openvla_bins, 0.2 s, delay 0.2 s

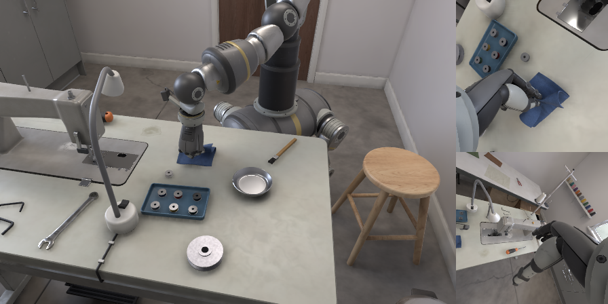R -201 -505 800, 0 77 63, -83 35 -43, 81, tips 13 -10 103, 18 89 104, 3 90 105, -11 90 102, -24 88 86. L -93 -8 906, 19 28 94, 26 -94 23, 0, tips 13 -33 105, 22 -40 105, 5 -40 106, -9 -36 47, -18 -35 43. Camera 1358, 0 -77 -63

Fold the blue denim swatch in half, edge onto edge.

128 128 128 128 128 128 255 128 128 128 128 128 128 128 128 128 128 128 128 128 128 128 128 128 127 128 128 128 0 128 128 128 128 128 128 128 128 128 128 128 128 128 128 128
